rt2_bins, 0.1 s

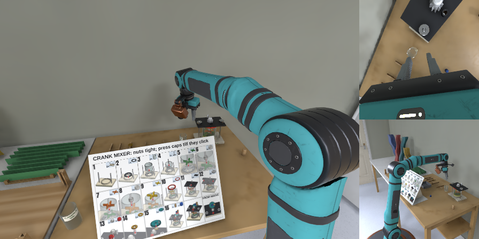R 717 253 995, 18 -10 -98, -48 -87 0, 38. Base. Camera -67 252 1393, 88 6 -47, 7 -100 -1

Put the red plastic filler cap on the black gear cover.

0 118 144 124 129 130 129 167 128 128 128
